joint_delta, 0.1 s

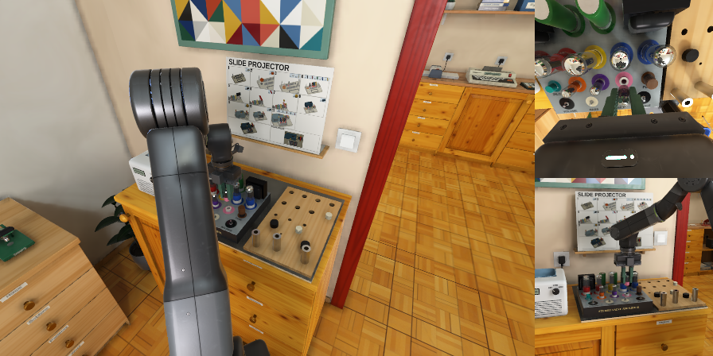R joints 10 43 73 0 64 40, 598 -161 130, 0 0 -100, -76 -65 0, 20. Torso joints 480. Base. Camera -87 -34 689, 75 -31 -58, -38 -92 0

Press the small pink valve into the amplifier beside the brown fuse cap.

R500506504500490500480 B500500500
